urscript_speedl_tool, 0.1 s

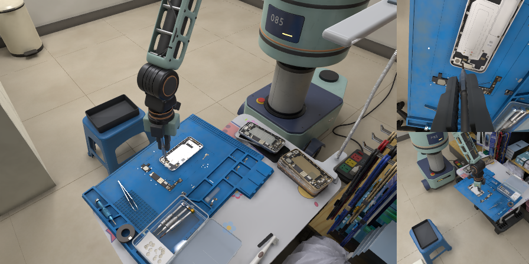R -106 605 517, -3 99 -10, 97 0 -23, 10. Camera 1083, -1 71 70, 100 1 0

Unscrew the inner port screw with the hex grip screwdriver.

speedl(in_tool([-0.001, -0.005, 0.001, -0.12, -0.02, -1.23]), a=5)
rq_move(255)
